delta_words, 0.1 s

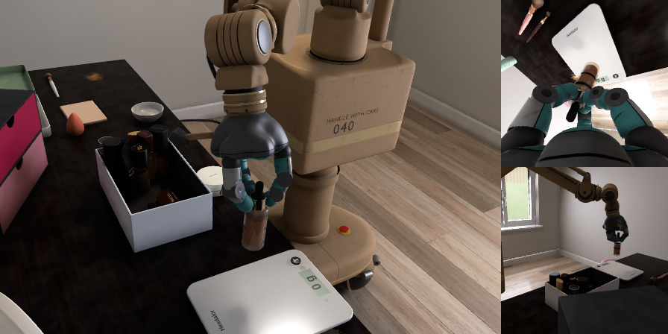R 26 398 556, 14 94 -31, 56 18 81, 15, tips 0 -22 118, 8 5 111, -19 11 119. Camera 588, 3 54 84, 100 -5 0

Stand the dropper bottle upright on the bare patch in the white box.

R left 4 away 3 cw 2 close 15t500509494i499500499m514492489
